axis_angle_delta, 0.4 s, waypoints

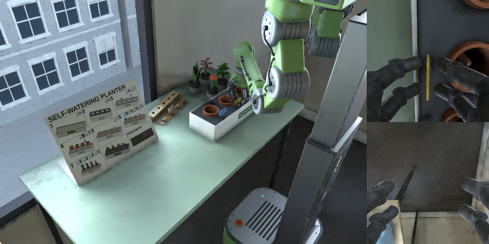R 249 -570 1057, -1 -1 -100, 100 0 -1, 77, tips 18 -46 147, 18 47 147, -18 47 147, -18 -47 147. L 329 -3 932, 0 0 -100, 100 -1 0, 16, tips 19 16 146, 18 -16 146, -18 -16 146, -18 16 146. Base. Camera -309 1069 1744, 54 -58 -61, -73 -68 0

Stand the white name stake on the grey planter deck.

right position: 0.0 0.0 0.0; gripper: 7.7; thumb: 0.0 0.0 0.0; index: 0.0 0.0 0.0; middle: 0.0 0.0 0.0; ring: 0.0 0.0 0.0
left position: 1.0 0.6 2.8; rotation: 0.03 -0.07 1.00 0.5; gripper: 1.6; thumb: 0.0 0.1 0.0; index: 0.0 -0.1 0.0; middle: 0.0 -0.1 0.0; ring: 0.0 0.0 0.0
base: 0.0 0.0 0.0
